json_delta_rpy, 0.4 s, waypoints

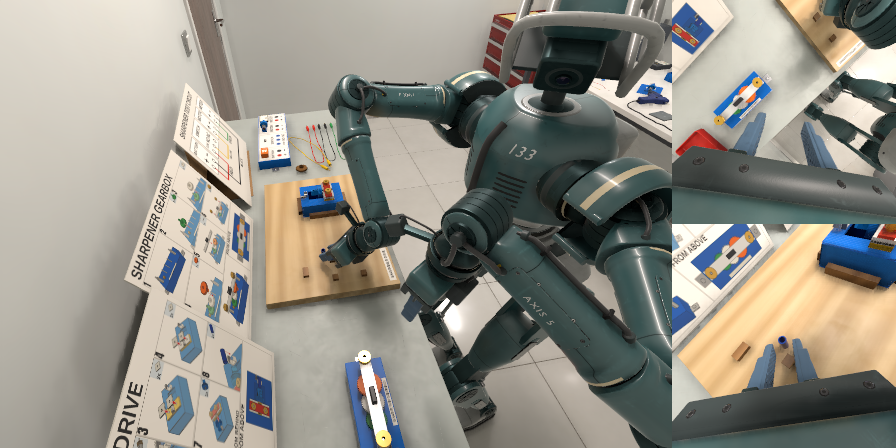R 459 -101 47, 43 -57 -70, -80 -60 0, 25. L 386 217 224, 10 -22 -97, -90 -44 0, 50. Base. Camera 595 513 706, -19 -72 -67, -95 29 -5

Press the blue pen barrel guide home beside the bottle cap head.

{"right": {"position": {"x": 3.3, "y": -3.8, "z": -9.2}, "rotation": {"roll": 0.1, "pitch": 0.0, "yaw": 0.1}}, "left": {"position": {"x": -0.1, "y": 0.0, "z": 0.0}}, "base": {"forward": -0.1, "left": -0.1, "turn_left": 0.0}}
